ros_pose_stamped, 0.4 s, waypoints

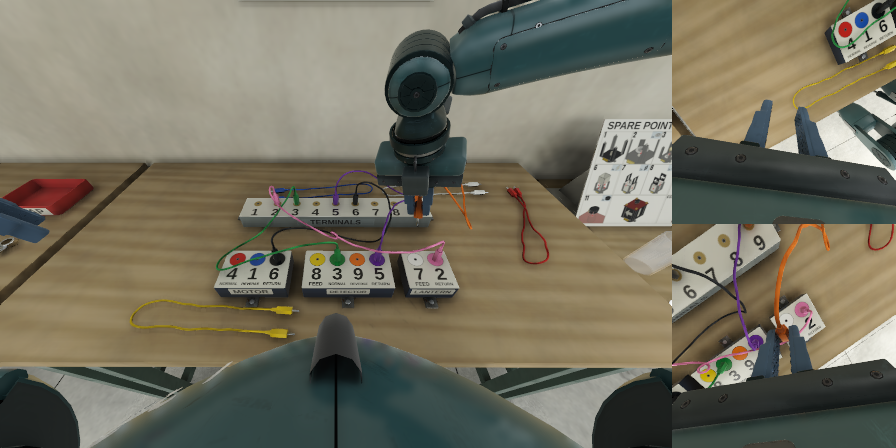R 401 -143 176, 13 -28 -95, -35 -91 23, 14. L 322 419 211, 25 -22 -94, -66 -75 0, 30. Base. Head 0 46. Camera 110 0 432, 70 0 -72, 0 -100 0
right_pose: {position: {x: 0.4013, y: -0.1429, z: 0.1759}, orientation: {x: 0.973, y: -0.168, z: 0.087, w: 0.131}}
right_gripper: {position: 0.0135}
left_pose: {position: {x: 0.3223, y: 0.4193, z: 0.2111}, orientation: {x: 0.922, y: -0.349, z: 0.156, w: 0.058}}
left_gripper: {position: 0.0295}
base: {forward: 0.0000, left: 0.0000, turn_left: 0.000}
head: {pan: 0.000, tilt: 0.798}

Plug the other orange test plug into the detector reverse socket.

right_pose: {position: {x: 0.3782, y: -0.0719, z: 0.1567}, orientation: {x: 0.933, y: -0.220, z: 0.256, w: 0.120}}
right_gripper: {position: 0.0000}
left_pose: {position: {x: 0.3225, y: 0.4193, z: 0.2111}, orientation: {x: 0.922, y: -0.349, z: 0.156, w: 0.059}}
base: {forward: 0.0001, left: -0.0001, turn_left: 0.000}
head: {pan: 0.002, tilt: 0.797}
